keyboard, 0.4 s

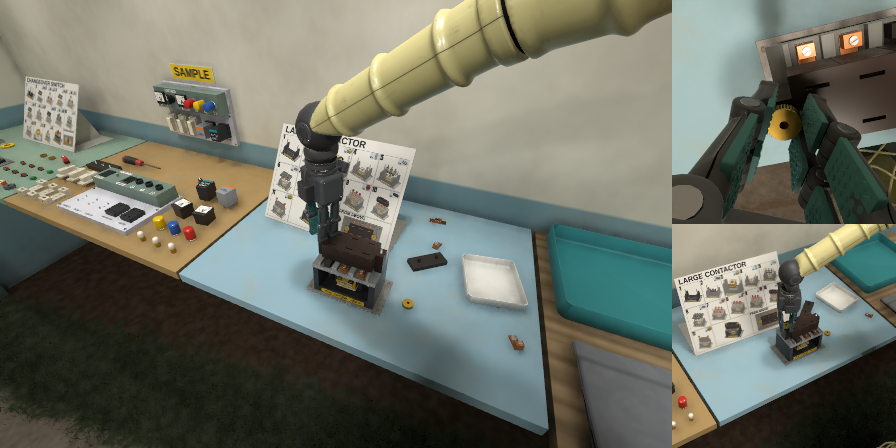R -28 418 536, 1 100 1, 58 0 -81, 21. Base. Camera 580, 0 60 80, 100 0 0

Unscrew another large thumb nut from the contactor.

> s1 q48 x6
